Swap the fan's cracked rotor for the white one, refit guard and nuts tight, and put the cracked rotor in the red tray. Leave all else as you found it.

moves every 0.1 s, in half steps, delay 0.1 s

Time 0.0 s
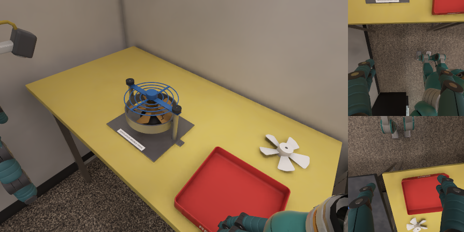C543 R533576263500600500427500569126t500425646i512574647m488574647e579529205 L447550289499600500572500431126t500575645i512426647m488426647e383518263

hold
B501501500
B505505501
B509510502
B514516502
B518521503
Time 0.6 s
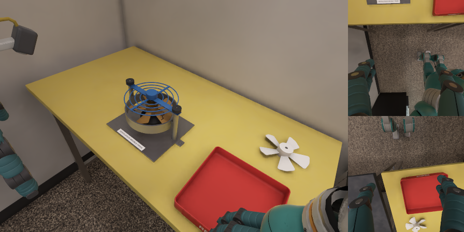C543 R532576267500600500427500568126t500425646i512574647m488574647e578529211 L447550293499600500573500431126t500575645i512426647m488426647e382518268

B521525504
B524528504
B528531504
B530533505
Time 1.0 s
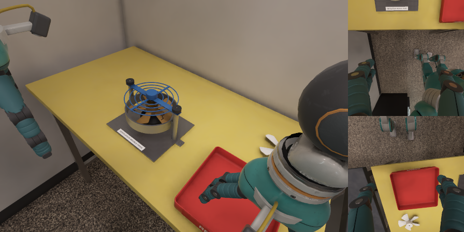C543 R530576283500600500426500568126t500425646i512574647m488574647e576529228 L444550308499600500573500432126t500575645i512426647m488426647e380518283

B531535505
B531536505
B531536505
B531536506
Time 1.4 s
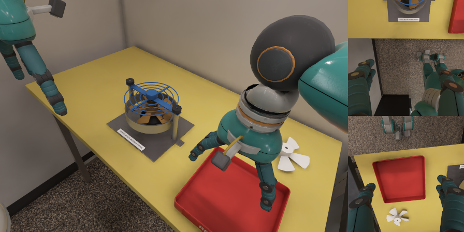C543 R526576305500600500425500566126t500425646i512574647m488574647e573529251 L440550328499600500574500433126t500575645i512426647m488426647e376518302

B531535505
B529532505
B526530504
B523526504
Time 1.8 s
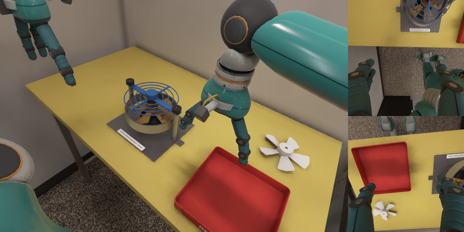C543 R522576326500600500424500565126t500425646i512574647m488574647e570529272 L436550348499600499575500434126t500575645i512426647m488426647e372518320

B520522503
B516518503
B512514502
B508509501
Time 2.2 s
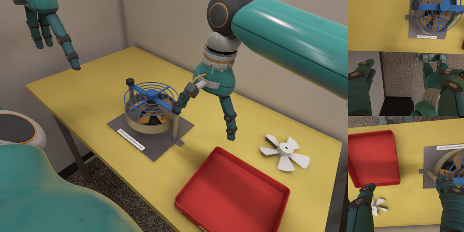C543 R520576339500600500424500565126t500425646i512574647m488574647e569529284 L433550360499600499576500435126t500575645i512426647m488426647e370518331

hold
hold
hold
hold
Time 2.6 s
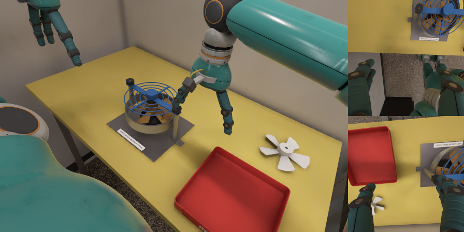C543 R520576341500600500424500564126t500425646i512574647m488574647e569529285 L433550362499600499576500435126t500575645i512426647m488426647e370518332

hold
hold
hold
R498496502500522500500t500503500i500497500m500497500 L507504505500510500500t500497500i500504500m500504500
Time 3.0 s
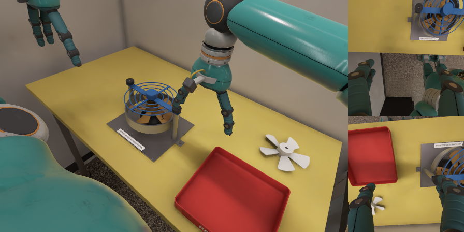C543 R519576341500600500424500564126t500425646i512574647m488574647e569529285 L432550362499600499576500435126t500575645i512426647m488426647e370518332

R495492505500548500500t500512500i500489500m500489500 L516510512500522498500t500488500i500512500m500512500
R488488514500574500500i500488500m500488500 L531520527500540498500t500488500i500512500m500512500
R481488519500594500500t500510499i500489499m500489499e471472508 L543526537502558500500t500490500i500511500m500511500e526520568
R476488525500604500500t500507499i500490499m500490499e464470509 L551530542502566500500t500493500i500511500m500511500e534504555
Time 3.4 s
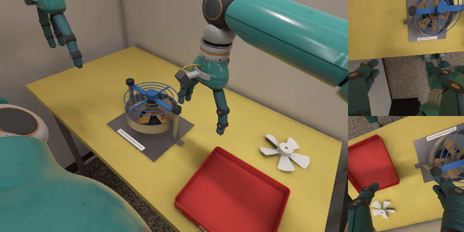C543 R517574343500600500457500590110t500436646i512562647m488562647e564525286 L438553366500600500559500419109t500564646i512438647m488438647e373522343

R476490525500606500500t500506500i500489500m500489500e462474513 L553530542500568500500t500494500i500511500m500511500e537490538
R476492525500604500500t500506500i500488500m500488500e462478513 L553532542500570500500t500494500i500511500m500511500e542490534
R474494527502604500500t500506500i500487500m500487500e460480512 L555532542500572500500t500494500i500511500m500511500e543494537
R474494527502606500500t500507500i500488500m500488500e458480512 L554532544500570498500t500493500i500511500m500511500e544490529
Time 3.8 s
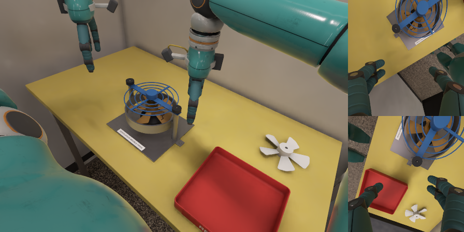C543 R512572348500600500535500594089t500444646i512549647m488549647e555520289 L449560375499600500510500400089t500556646i512450647m488450647e383520351

R476496527500606500500t500508500i500488500m500488500e458482512 L553534542500568498500t500492500i500511500m500511500e546480517
R476500527500606500500t500509500i500488500m500488500e458486512 L549536539502568500500t500491500i500512500m500512500e548484519
R476504525502606500500t500509500i500488500m500488500e460488510 L547536539502564500500t500491500i500512500m500512500
R481510518502604500500t500509500i500489500m500489500e469488506 L538534532500550498500t500491500i500512500m500512500
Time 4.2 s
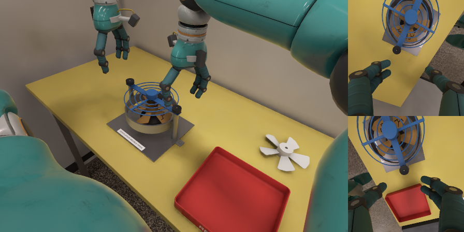C543 R507572354500600499592500540065t500453646i512535647m488535647e546517292 L461568384499600500459499409067t500547646i512463647m488463647e394516355

R488512510500600500500t500509500i500495500m500495500e485502508 L527530522500536498500t500492500i500505500m500505500
R495510505500574500500t500512500i500496500m500496500e497508508 L514522512502522498500t500489500i500505500m500505500
R498510502500544500500t500512500 L505514505t500488500
R500504500500522500500t500503499i500496499m500496499 L502506500500502500500t500499499
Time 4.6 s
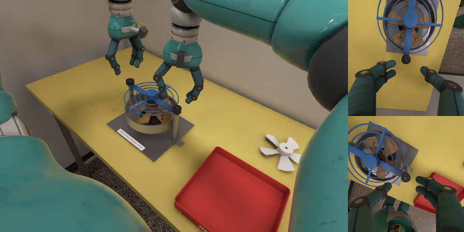C543 R505574357500600500597500477046t500465646i512528647m488528647e544517293 L466574388500600500438500421047t500536646i512472647m488472647e398515357

R500500500500508500500t500516496i500486497m500486497 L500504500t500489497i500510497m500510497
Rt500503500i500498500m500498500 Lt500495500i500501500m500501500
R500500500t500517496i500490497m500490497 Lt500488498i500507498m500507498
Rt500497502i500507502m500507502 Lt500500501i500496501m500496501
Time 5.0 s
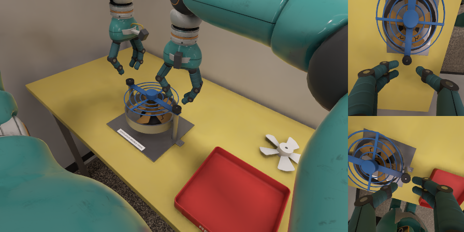C543 R505574357500600500596500471028t500475644i512520645m488520645e544517293 L466574388500600500438500421032t500527645i512477646m488477646e398515357

Ri500506501m500506501
R500504500500502500500 L500504498
R498526500500508500500 L501528496500502500500
R498546502500516500500 L501552492
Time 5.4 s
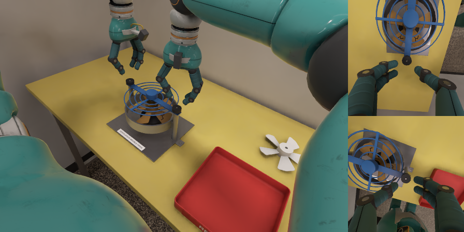C543 R504575357500600500596500470034t500474645i512525646m488525646e544517293 L466575388500600500438500421035t500527645i512475646m488475646e398515357

R498546502500516500500 L501552494500502500500
R500534500500512500500 L500536498
R500518500502508500500 L500520500500502500500
R500508500 L500508500
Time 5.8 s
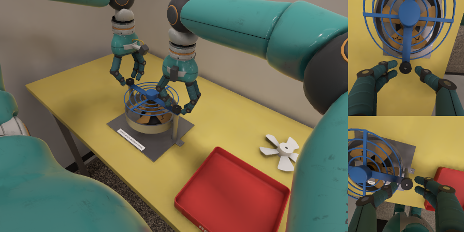C543 R504584357500600500592500460036t500473646i512526646m488526646e545520294 L466585387500600500437500422036t500527645i512474647m488474647e397518359

hold
hold
hold
Rt500505500i500496500m500496500 Lt500495500i500505500m500505500
hold
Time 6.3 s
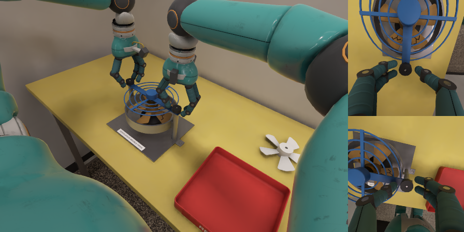C543 R504584357500600500591500459035t500474646i512525646m488525646e546520294 L466586387500600500436500423035t500527646i512475647m488475647e397518359

R502500500t500505500i500496500m500496500 Lt500495500i500505500m500505500
Rt500505500i500496500m500496500 Lt500495500i500505500m500505500
Rt500505500i500496500m500496500 Lt500495500i500505500m500505500
Rt500505500i500496500m500496500 Lt500495500i500505500m500505500
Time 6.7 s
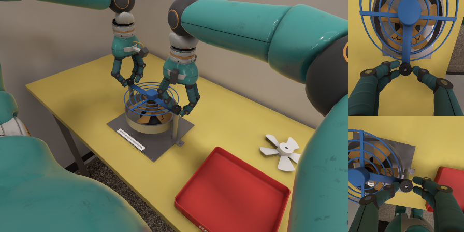C543 R504584357500600501591500459024t500480646i512520646m488520646e546520294 L466586387500600500436500423022t500521646i512481647m488481647e397518359

Rt500500499i500496500m500496500 Lt500501500i500505500m500505500
Rt500499499i500496500m500496500 Lt500494498i500504499m500504499
Ri500496500m500501500 Lt500481492i500513495m500513495
Ri500496500m500501500 Lt500470485i500520491m500521491
Ri500498500 Lt500469483i500523489m500523489
Rt500511496i500493497m500491497 Lt500469483i500524489m500524489
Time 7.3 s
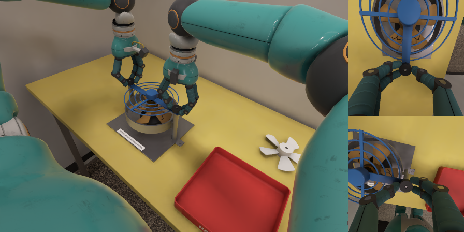C543 R504584357500600500591500459022t500479645i512516647m488519647e546520294 L466586387500600500436500423017t500518645i512484646m488483646e397518359

Rt500518493i500487495m500485495 Lt500470484
Rt500514495i500490496m500488496
R500498500500490500500t500516494i500488496m500487496 L502500500500490500500
R500498500498472500500t500519492i500486494m500485494 L502500500500472498500
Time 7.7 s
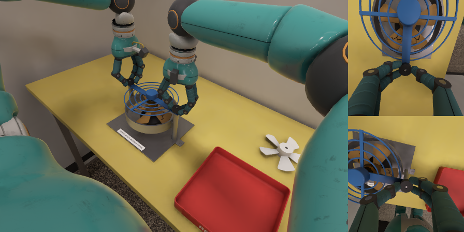C543 R504585357500600500592500460017t500481645i512514646m488517646e546520294 L466586387500600500437500422017t500518645i512484646m488483646e397518359

R500498500498444500500t500520491i500485493m500484494e501508504 L500498500500444498500
R500498500500414500500t500521491i500484493m500484494 L500498500500414500500t500472486i500520491m500522490
R500498500502396500500 L500500500500396500500t500477490i500515494m500518493e510484489
R502498500500392500500i500485494 L500498500498392500500t500475488i500517493m500520492e505492495
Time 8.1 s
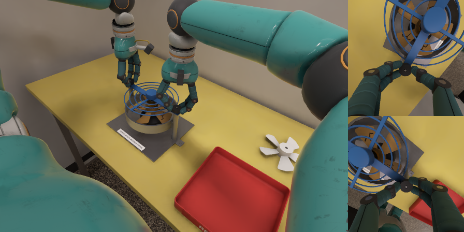C543 R504585357500600500600500510016t500481645i512514646m488516646e547523295 L466586387500600500483500401017t500518645i512485646m488483646e398515358

R502498500500390500500 L498498500498390500500t500476489m500519492e500500500
R502498500500390500500t500524489i500483493m500482493 L498500500498390500500t500477489i500517493e500498498
R502498500500390500500t500527486i500481491m500480491 L498500500500390500500t500474487i500519492m500521491e498502500
R502498502500392500500t500529484i500479490m500478490 L498500500500390500500t500471485i500521490m500524489e498502500
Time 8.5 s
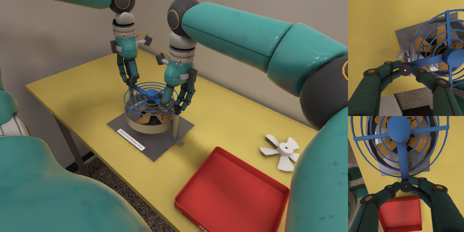C543 R504584357500600500551500586016t500481645i512513646m488515646e549528297 L466586387500600500569500428017t500518645i512485646m488483646e399515357

R502498502500390500500 L498500500498390500500t500470484i500522490m500525489e498498498
R504498503500390500500 L496498497498390500500e498502502
R504498503500390500500 L496500497498390500500
R501498504502390500500e503512505 L498500498498390500500e498500500
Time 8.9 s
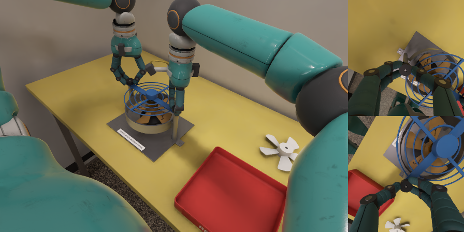C543 R504584356500600499480501598016t500481645i512513646m488515646e550531298 L466586387500600500600500493017t500518645i512485646m488483646e399515357

R501498504502392500500 L499498496498390500500e495506503
R501498504500390500500 L499500496498390498500e496502499
R501498504500390500500 L499500496498392498500e496502499
R501498504502390500500 L499498496498390500500e498498498
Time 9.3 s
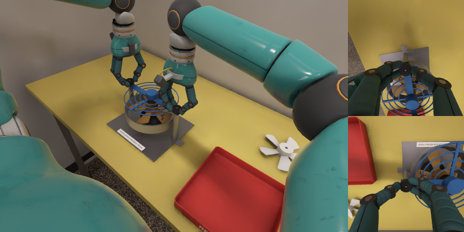C543 R504584356500600499409500542016t500482644i512513646m488515646e551535299 L466586388500600500565499576017t500518645i512485646m488484646e399515357

R499498506502390500500 L499498496498390500500e500500500
R499498506500390500500 L501500496498390500500e500500500
R499498506500390500500 L501500496498390498500e500498498
R499498506502390500500 L501498496500390500500e498500500
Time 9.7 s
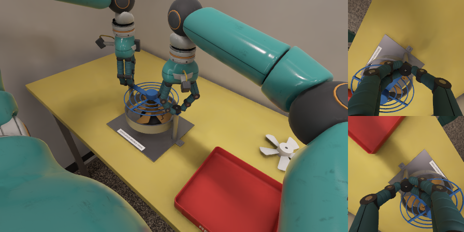C543 R505584356500600499408500461015t500482644i512513646m488515646e552538300 L466586387500600500487500599016t500518645i512485646m488484646e399514356

R497498504502390500500 L503498496500390500500e502498498
R497498504500390500500 L503500496498390498500e500498498
R497498504500390500500 L503498496498390498500e497504504
R495498503500390500500 L502498498498390498500e500498500
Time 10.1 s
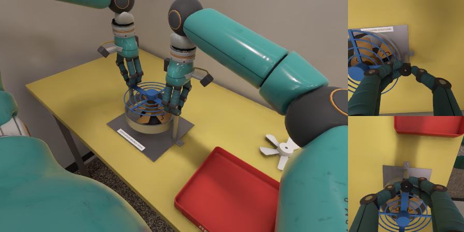C543 R505584356500600499457500410015t500482644i512513646m488516646e552540300 L466585387500600500424500565016t500518645i512485646m488484646e399514356

R496498501502414500500 L502500498500414500500
R496498501502460502500 L502498498500460500500
Lt500472486i500518492m500522490
R496498501500498500500 Lt500470484i500521490m500524488
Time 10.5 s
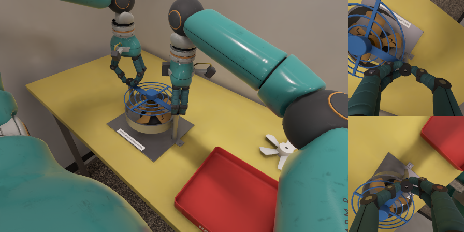C543 R505584357500600500505500400015t500482644i512513646m488516646e552542301 L466585387500600500402500521016t500518645i512485646m488483646e399513356

Rt500527486m500477489
hold
R498498500502502500500t500515494i500488495m500488495 Lt500484493i500511496m500513495
R496498499502504500500t500501500i500499500m500499500 L502500500500504500500t500500501i500500501m500500501
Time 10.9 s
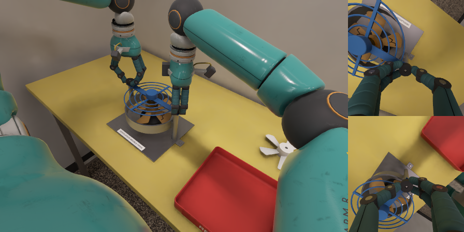C543 R505584357500600500505500400016t500482644i512514646m488516646e552542301 L466585387500600500402500521017t500518645i512485646m488483646e399513356

R496498499500514500500t500499500i500501500m500501500 L502500500500514500500t500501500i500499500m500499500
R496500499500528500500t500498500i500502500m500502500 L500500502500530500500t500502500i500497500m500497500
R496500499500552500500t500497499i500503499m500503499 L500500502500552500500t500502499i500496499m500496499
R496500499500578500500t500494500i500510500m500507500e501492496 L500500502502578500500t500506500i500492500m500493500
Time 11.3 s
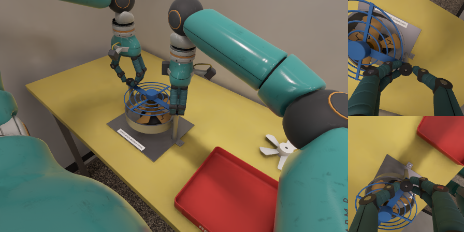C543 R505584357500600500483500401022t500479645i512516646m488519646e552541301 L466585387500600500410500543024t500522646i512482646m488481646e399514357

R498500500500592500500t500493500i500511500m500507500 L500500500502596500500t500506499i500492500
R498500500500598500500t500496501i500510501 L498502500500600500500t500504500i500494500
R500500500500598500500t500499501i500504501e501484494 L500500500500600502500t500501500
R502500500500598500500i500500501 L500500500502602502500i500499500
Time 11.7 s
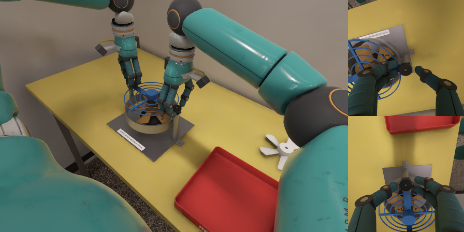C543 R504584357500600500429500430036t500473645i512527646m488525646e552540300 L466585387500600500453500589035t500527645i512475646m488476647e397518359

R502500500500598500500i500498500 L500500500502602500500m500499500
R500500500500596500500 L500500500500600500500
R498500500500596500500e499486496 L500500500500600500500e495518509
R500500498500598500500 L500500500502600500500
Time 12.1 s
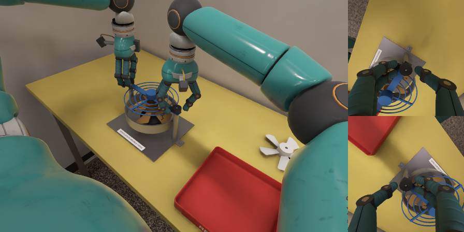C543 R504584357500600500400500506035t500474646i512526647m488526646e551537299 L466585387500600500538500593035t500527645i512474646m488475647e396522362

R500500500500598500500 L498500500502600502500
R500500500500598500500 L500500500502602502500
R500500500500596500500e499484494 L500500500500600500500
R500500500500598500500 L500500500500600500500
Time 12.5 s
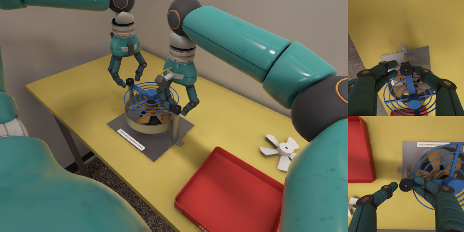C543 R504584356500600500430500572035t500474646i512526647m488526646e551534299 L466585387500600500591500541035t500527645i512474646m488475647e395524363

R500498500500598500500 L500500500502602500500
R500500500500598500500e494484497 L500500500502602500500
R500500500500598500500 L500500500500600502500
R500500500502596500500 L500502500500600502500
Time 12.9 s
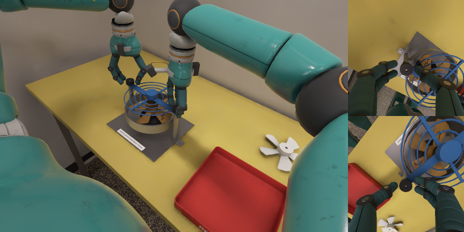C543 R504584356500600500488500599035t500474646i512526647m488526646e550532298 L466585387500600500597500475035t500527645i512474646m488475647e395525363

R502500500502596500500e499484494 L500500500500600500500
R502500500500598500500 L498500500502602500500
R498498500500598500500e491480495 L500500500502600500500
R498500500500596500500 L500500500500600500500
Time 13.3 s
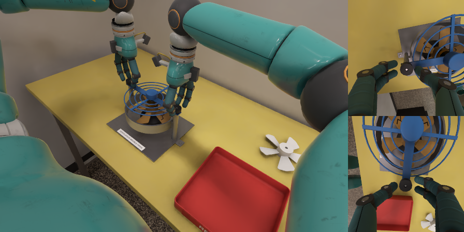C543 R504584357500600500558500581035t500474646i512526647m488526646e550528297 L466585387500600500552500415035t500527645i512474646m488475647e395526364

R500500500500596500500 L500500500500602500500
R500500500500598500500e491480495 L500500500502602500500
R500500500500576500500 L500500500502578502500e499506504
R500500500500536500500 L500500500500538500500
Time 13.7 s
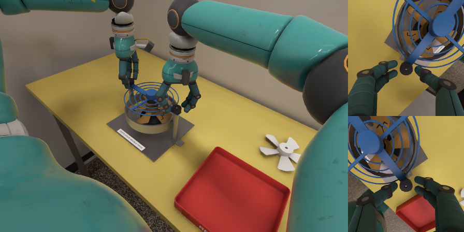C543 R504584356500600500598500518035t500474646i512526647m488526646e547523295 L466585387500600501476501403035t500527645i512474646m488475647e394527365

hold
L500498500500500500500
hold
Rt500505500i500495500m500496500 L500500500t500495500i500505500m500505500
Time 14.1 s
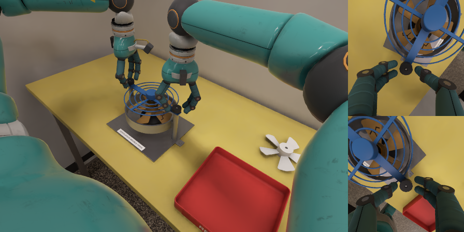C543 R504584356500600500599500514035t500474646i512526647m488526646e547524295 L466585387500600500471500404035t500527645i512474646m488475647e394528365

hold
Rt500505500i500495500m500496500 Lt500495500m500505500
Rt500505500i500495500m500496500 Lt500495500i500505500m500505500
Rt500505500i500495500m500496500 Lt500498500i500504500m500505500
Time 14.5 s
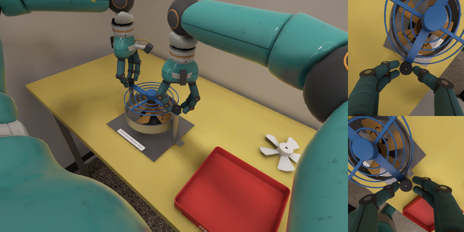C543 R504584356500600500599500515025t500479646i512520647m488521646e547524295 L466585387500600500472500404025t500522646i512480646m488480647e394528365

Rt500500499i500495500m500496501 Lt500501500i500504500m500505500
Rt500499500i500494500m500496501 Lt500501500i500505500m500505500
Ri500499500m500495500 Li500499500m500505500
Rm500494500 Lt500495498i500502499m500503499
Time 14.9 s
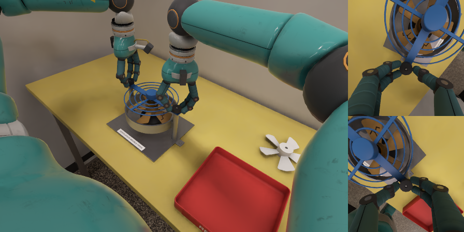C543 R504584357500600500599500515022t500478646i512516647m488517647e547524295 L466585387500600500472500404022t500523646i512482647m488485647e394528365

Rt500509497i500494498m500494498 Lt500486495i500508497m500508497
Rt500517493i500488495m500490495 Lt500480492i500514495m500513494
Ri500487495m500489495 Lt500485494i500511496m500511495
R500500500500482500500t500516494m500488495 L500500500500482500500t500485495
R500498500500448500500 L502498500500448500500i500511496
R500498500500420500500e508514503 L502498500500418500500t500484494m500511496
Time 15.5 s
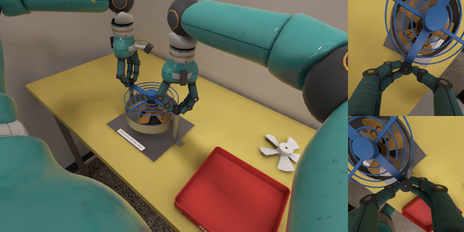C543 R504584357500600500598500520018t500481645i512514646m488516646e548524296 L466585387500600500477500403018t500520645i512484646m488486646e394528365

R500498500500402500500 L502500500500400500500
R500498500500392500500e507516505 L500500500500392498500t500482493i500513496m500513495
R500498500500390500500 L500498502498390498500t500480491i500514494m500514494
R500498500500390500500 L502498502498390498500t500479491i500515494m500515494
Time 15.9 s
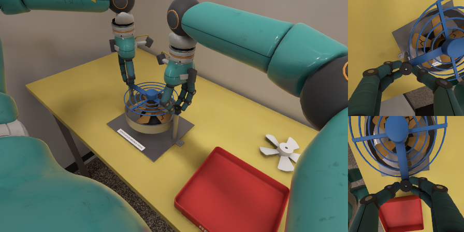C543 R504584356500600500562500579018t500481645i512514646m488516646e549528297 L466585387500600500546501411018t500520645i512484646m488486646e394527364

R500500500498390500500t500517493i500487495m500487495e503516505 L502500502500390500500m500514494
R500500500498390500500m500486495 L500498502500390500500
R500498500500390500500 L499498504500390500500
R500498500500390500500e506514503 L499500504500390500500e502496498
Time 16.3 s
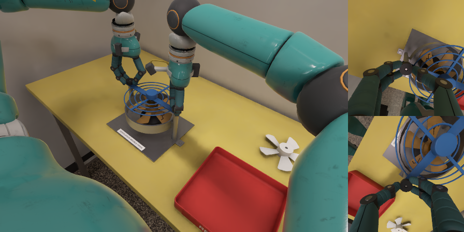C543 R504584356500600500473500596018t500481645i512514646m488516646e551533298 L466585387500600500599500484018t500520645i512485646m488486646e395524363

R500500500500388500500 L499498504500388500500
R500500502498390500500e502512502 L497498504500390498500
R500498502498390500500 L497500504500390500500
R500498502500390500500 L497500504500390500500
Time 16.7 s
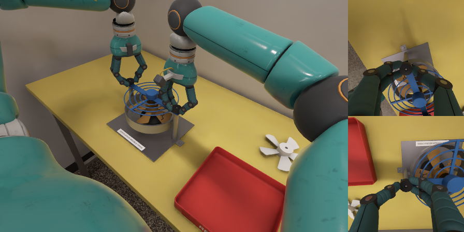C543 R504584356500600500410500545018t500481645i512514646m488516646e551536299 L466585387500600500578500562018t500520645i512485646m488486646e396523362

R500500500500390500500t500518493i500486495e504514503 L497498504500388500500
R500500500500390500500t500520492i500484494m500484494 L496498501500390500500e501494496
R500498502500390500500 L496500501498390500500
R498498502500390500500e500510502 L496500501498390500500
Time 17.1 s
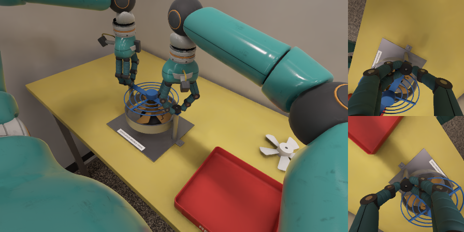C543 R504584356500600500407500463017t500481645i512514646m488516647e552539300 L467585387500600500506500600017t500520645i512485646m488486646e396521361

R498500500500390500500t500520491i500483493m500483493 L496498499500390500500
R498500500500390500500 L496498499500390500500
R498500500500390500500e500508502 L496498499500390500500
R498498500502388500500 L498498498500388500500
